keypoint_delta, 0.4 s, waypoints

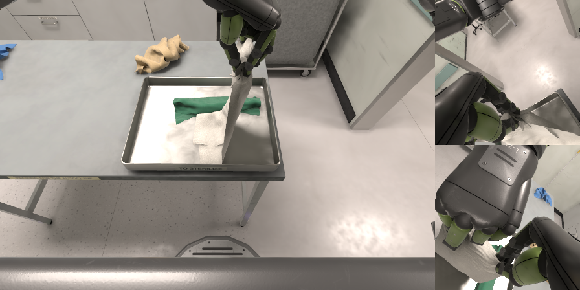R 49 223 380, -4 100 -6, -100 -4 -1, 0, tips 16 34 125, 25 48 125, 7 49 126, -10 43 56, -22 42 51. L 47 225 294, 3 100 7, -100 3 -6, 0, tips 14 -34 125, 25 -47 125, 7 -49 126, -10 -43 56, -22 -41 51. Base. Head 0 58. Camera 1326, 0 85 53, 100 0 0

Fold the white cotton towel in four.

R532526500501499501501499501t503532486i494487494m497486492r500500500l501499500 L532526500500500499500500499t505468486i494512495m497514491r500500500l501500500 B500500500
